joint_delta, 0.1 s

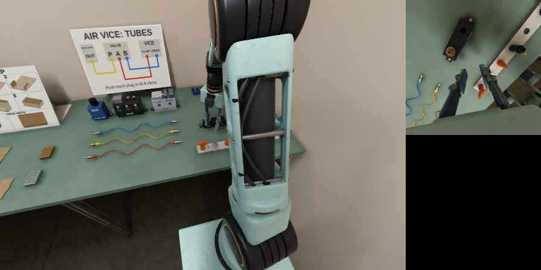R joints -8 23 -17 105 9 53 29, 495 -42 94, 0 1 -100, -67 -74 -1, 38. Torso joints 323. Base. Camera -4 117 598, 65 -15 -75, -23 -97 0

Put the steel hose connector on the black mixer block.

R532481539521478495321501 B500500500
